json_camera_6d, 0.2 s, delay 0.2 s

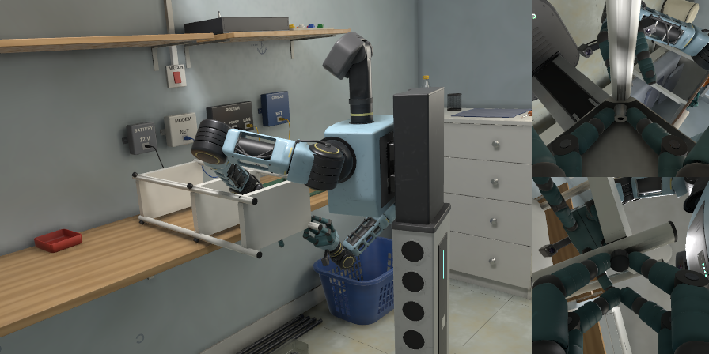R 150 150 1619, -53 -60 -60, 82 -20 -54, 11, tips 18 -14 130, 19 13 131, -19 5 128, -19 -6 128. L 106 139 1593, 79 51 33, 42 -86 30, 112, tips 19 92 115, 19 -92 115, -19 -12 132, -19 13 133. Base. Camera 1346, -8 -97 -23
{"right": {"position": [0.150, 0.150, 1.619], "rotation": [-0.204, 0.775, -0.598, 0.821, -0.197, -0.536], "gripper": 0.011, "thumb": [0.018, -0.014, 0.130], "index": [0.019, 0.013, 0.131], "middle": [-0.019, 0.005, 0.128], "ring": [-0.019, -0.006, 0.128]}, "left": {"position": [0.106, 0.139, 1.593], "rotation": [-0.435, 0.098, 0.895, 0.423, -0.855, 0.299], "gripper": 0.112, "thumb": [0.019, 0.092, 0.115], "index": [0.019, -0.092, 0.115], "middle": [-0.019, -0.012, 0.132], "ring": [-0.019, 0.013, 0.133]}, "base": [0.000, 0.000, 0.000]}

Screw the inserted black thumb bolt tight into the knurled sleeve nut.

{"right": {"position": [0.135, 0.162, 1.622], "rotation": [0.629, 0.131, -0.767, 0.488, -0.834, 0.258], "gripper": 0.000, "thumb": [0.018, -0.001, 0.124], "index": [0.019, -0.009, 0.120], "middle": [-0.019, -0.007, 0.121], "ring": [-0.019, 0.007, 0.121]}, "left": {"position": [0.105, 0.139, 1.594], "rotation": [-0.435, 0.096, 0.895, 0.424, -0.855, 0.298], "gripper": 0.112, "thumb": [0.019, 0.092, 0.115], "index": [0.019, -0.091, 0.116], "middle": [-0.019, -0.006, 0.130], "ring": [-0.019, 0.006, 0.130]}, "base": [0.000, 0.000, 0.000]}
